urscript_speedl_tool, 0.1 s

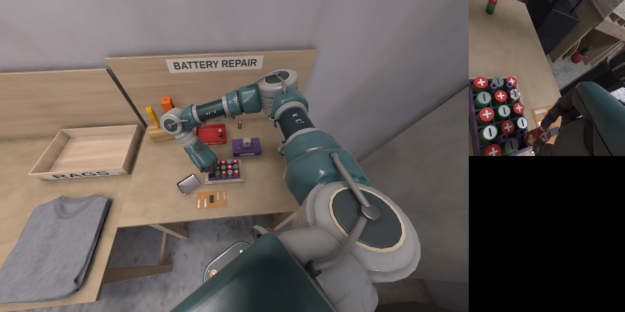R -99 546 313, -1 100 0, 77 1 -63, 7, tips 15 30 124, 16 62 125, 6 44 67, -9 40 59, -21 40 53. Base. Head -35 56. Camera 656, 0 83 55, 100 0 0

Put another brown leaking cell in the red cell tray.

speedl(in_tool([0.088, -0.099, -0.040, -0.02, 0.01, -0.44]), a=5)
rq_move(255)
set_thumb([0.000, 0.000, 0.000])
set_index([0.000, 0.000, 0.000])
set_middle([0.000, 0.001, -0.014])
set_ring([-0.001, 0.005, -0.010])
set_little([0.000, 0.000, 0.000])
set_base([0.000, 0.000, 0.00])
set_head([0.00, 0.00])
